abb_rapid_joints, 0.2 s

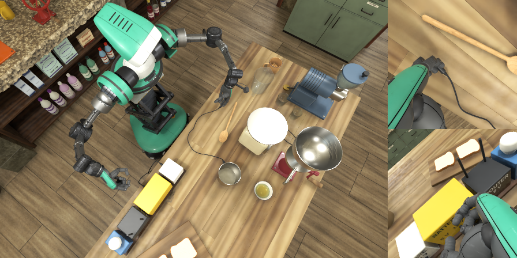R joints -16 60 64 106 89 -83 65, 421 -505 1108, 44 72 -53, 67 -66 -34, 10, tips 17 29 106, 17 65 108, 7 44 74, -10 40 66, -21 39 59. L joints 90 49 -73 91 105 -89 122, 516 118 1004, -17 -85 -49, -9 -48 87, 96, tips 15 36 106, 22 -130 107, 3 -131 108, -13 -131 104, -31 -125 83. Torso joints 234. Base. Camera 772 -479 2203, -22 30 -93, 80 60 1
T_ROB_R: MoveAbsJ [-15.5,60.2,63.8,105.7,89.3,-83.1,65.0], vmax, fine, tool0;
T_ROB_R: g_MoveTo 10.4;
T_ROB_R: Set_thumb [17.4,28.9,106.2];
T_ROB_R: Set_index [17.5,65.0,108.0];
T_ROB_R: Set_middle [6.6,43.7,73.8];
T_ROB_R: Set_ring [-9.7,40.1,66.0];
T_ROB_R: Set_little [-21.5,39.1,59.4];
T_ROB_L: MoveAbsJ [90.1,49.5,-73.1,91.4,105.5,-89.0,121.6], vmax, fine, tool0;
T_ROB_L: g_MoveTo 96.0;
T_ROB_L: Set_thumb [14.9,36.4,106.3];
T_ROB_L: Set_index [22.0,-130.1,106.9];
T_ROB_L: Set_middle [2.6,-130.6,107.8];
T_ROB_L: Set_ring [-12.8,-130.6,104.3];
T_ROB_L: Set_little [-31.0,-125.2,83.2];
Set_torso [233.6];
Set_base [0.0,0.0,0.0];

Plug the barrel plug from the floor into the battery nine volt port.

T_ROB_L: MoveAbsJ [89.8,49.7,-73.2,91.7,105.3,-88.8,121.6], vmax, fine, tool0;
T_ROB_L: Set_thumb [15.4,36.9,106.6];
T_ROB_L: Set_index [0.0,-124.9,105.7];
T_ROB_L: Set_middle [24.6,-128.6,106.6];
T_ROB_L: Set_ring [-12.8,-130.2,104.3];
T_ROB_L: Set_little [-31.0,-125.4,83.9];
Set_base [0.1,0.2,0.0];
